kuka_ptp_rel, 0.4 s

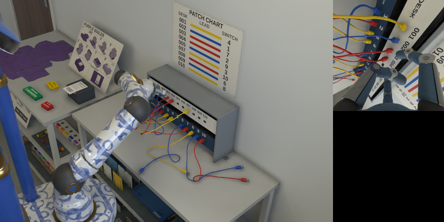R joints 6 55 75 94 74 -69 -88, 629 322 222, 76 5 -65, 65 3 76, 42, tips 0 28 102, 27 11 140, -26 11 141. Torso joints 500. Base. Camera -183 -1025 1291, 43 68 -59, 85 -53 0

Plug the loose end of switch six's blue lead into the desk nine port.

PTP_REL {A1 -8.10, A2 -2.30, A3 -3.12, A4 -2.31, A5 9.46, A6 -18.85, A7 18.26}
GRIP(28.7)
SET_index({index_x -6.6, index_y -0.9, index_z 3.1})
SET_middle({middle_x 5.3, middle_y -0.7, middle_z 3.3})
